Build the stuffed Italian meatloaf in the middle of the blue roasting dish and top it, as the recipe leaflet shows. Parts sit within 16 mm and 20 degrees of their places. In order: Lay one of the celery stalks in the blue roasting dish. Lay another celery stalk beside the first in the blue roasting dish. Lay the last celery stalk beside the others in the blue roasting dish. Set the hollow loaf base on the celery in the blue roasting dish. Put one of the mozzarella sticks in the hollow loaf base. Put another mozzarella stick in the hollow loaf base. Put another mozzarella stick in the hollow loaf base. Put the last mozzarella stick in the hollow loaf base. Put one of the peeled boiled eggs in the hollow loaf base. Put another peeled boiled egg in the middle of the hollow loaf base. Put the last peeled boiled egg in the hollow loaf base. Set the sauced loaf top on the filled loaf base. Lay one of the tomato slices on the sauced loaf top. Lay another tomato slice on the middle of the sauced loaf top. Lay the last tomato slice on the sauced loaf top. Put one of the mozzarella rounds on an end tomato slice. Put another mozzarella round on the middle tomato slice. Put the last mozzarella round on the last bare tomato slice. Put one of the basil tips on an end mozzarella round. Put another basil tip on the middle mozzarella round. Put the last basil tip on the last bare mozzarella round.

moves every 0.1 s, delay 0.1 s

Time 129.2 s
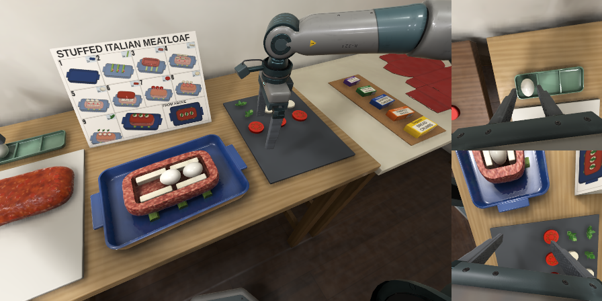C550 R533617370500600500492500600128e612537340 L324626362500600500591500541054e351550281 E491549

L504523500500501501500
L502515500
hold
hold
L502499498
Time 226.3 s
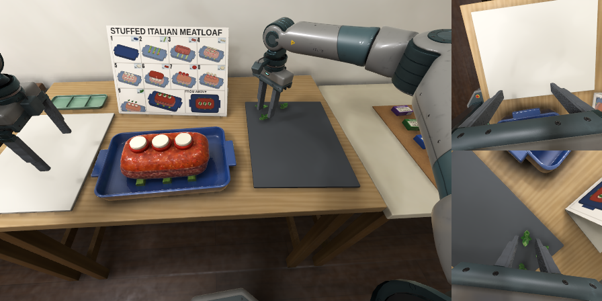C550 R540631408500600500439500580044e600553347 L384619352500600500493500600128e348542275 E491549

R501500499
hold
R501501499
R500506498500502500500
R500513497500503499500
R500516497
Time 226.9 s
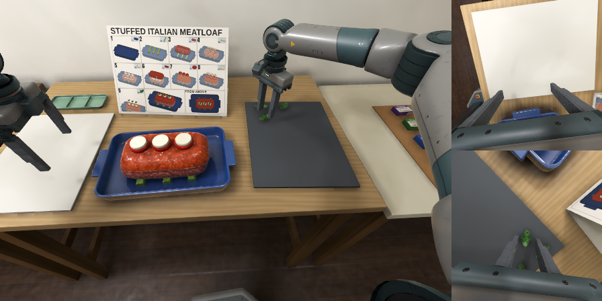C550 R540632408500600500440500580044e600553347 L384619352500600500493500600128e348543275 E491549

R500515498500502500500
hold
hold
R501501498
R501500498500500500494
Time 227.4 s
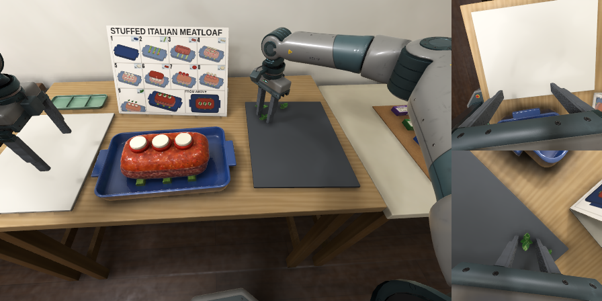C550 R540637407500600500441500581044e599556347 L384619352500600500493500600128e348542275 E491549

hold
R501500499
R501500499500500500494
hold
hold
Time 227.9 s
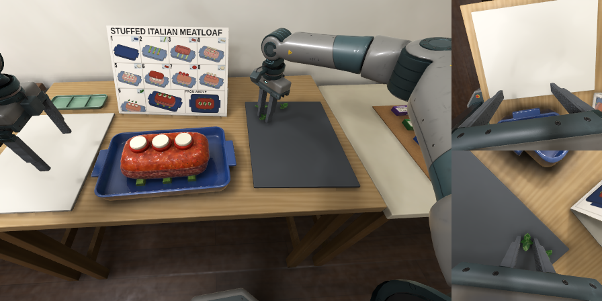C550 R540637407500600500441500581032e599556347 L384619352500600500493500600128e348542275 E491549

hold
R501499499500500500497
hold
R500490499500500500497
R500476499
R500469499
R501476499
R501487499
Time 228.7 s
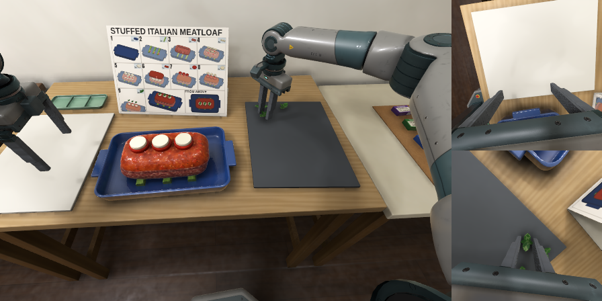C550 R540632407500600500441500581031e600554347 L384619352500600500493500600128e348542275 E491549

hold
hold
hold
R493488494500498500500
R483479489500496500500
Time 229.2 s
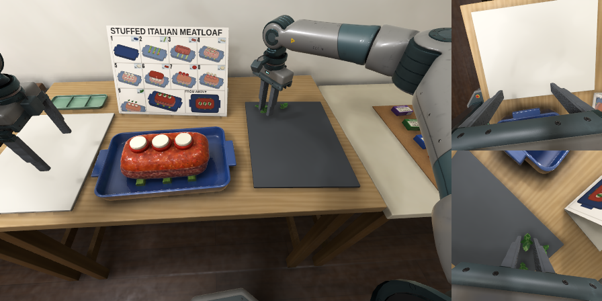C550 R540629407500600500441500581031e600552347 L384619352500600500493500600128e348542275 E491549

R466472480500493500500e483482505
R452472472500490500500e478483506
R441476465500487500500e469485509
R436479462500486500500
R434483461500486500500
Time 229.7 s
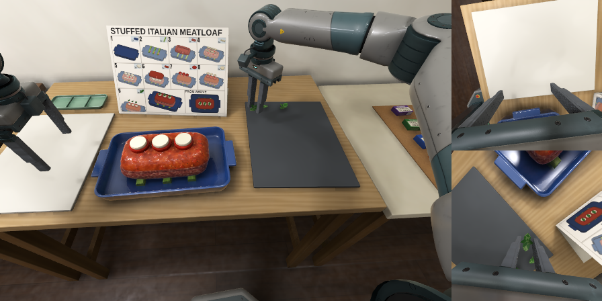C550 R527621400500600500434500575031e595546349 L384619352500600500493500600128e348543275 E491549

R434484461499486500500
R435484461499486500500
R435484461499485500500
R435484461500485501500
R434485460500485501500
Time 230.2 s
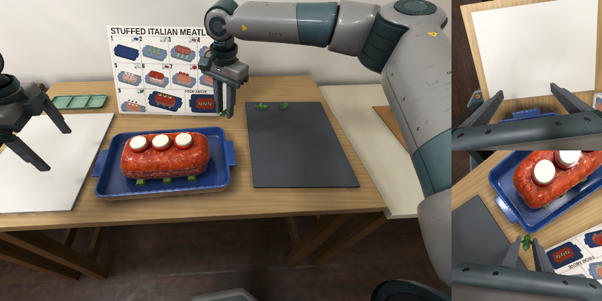C550 R500614385501600500420501561031e578543352 L384619352500600500493500600128e348543275 E491549

R435485460500486501500e445489501
R434485460500486500500e440490499
R434484461500486500500e439490496
R434485461500486500500
R434487461500486501500
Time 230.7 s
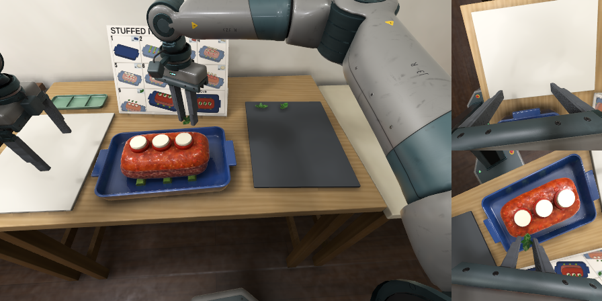C550 R474608370501600500410501544031e557538353 L384619352500600500493500600128e348542275 E491549

R436490461500486501500
R440499464500488501500
R449509469500491501500
R465515479
R482515488
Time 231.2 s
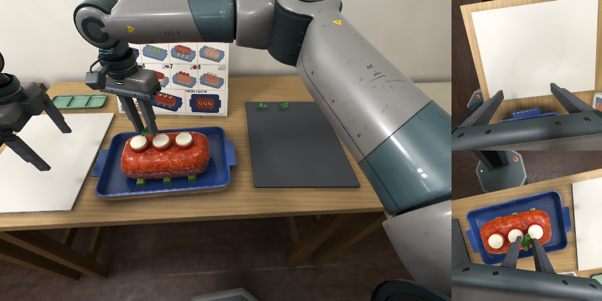C550 R449606356501600500404501527031e533537349 L384619352500600500493500600128e349542275 E491549

R494510495
hold
hold
hold
hold
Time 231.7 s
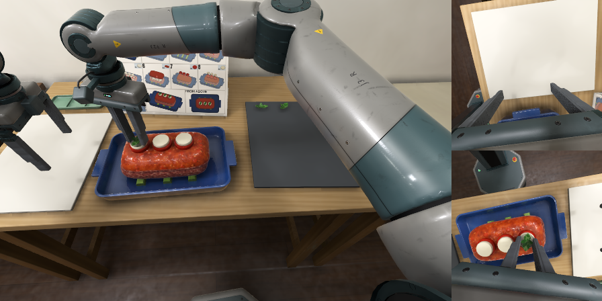C550 R444611353500600500403500525031e529540348 L384619352500600500493500600128e349542275 E491549

R501499499500500500510
hold
hold
hold
R502495499
R502487499
